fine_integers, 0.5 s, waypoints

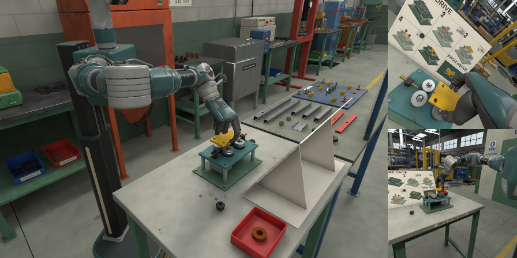R 528 -126 156, -1 1 -100, 84 -54 -1, 53, tips 15 11 125, 23 79 125, 6 79 125, -10 43 56, -22 42 51. Base. Camera 584 -860 566, -20 86 -46, 98 21 -3
52843,-12577,15587,-27415,-15081,107,5301,1519,1101,12451,2345,7913,12513,617,7891,12529,-990,4284,5561,-2164,4173,5073,0,0,0

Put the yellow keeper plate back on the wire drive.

54481,-9731,14398,-27412,-15081,112,3831,1605,2687,12312,2276,7150,12425,608,7107,12381,-1004,4314,5546,-2114,4124,5152,-9,-4,-5
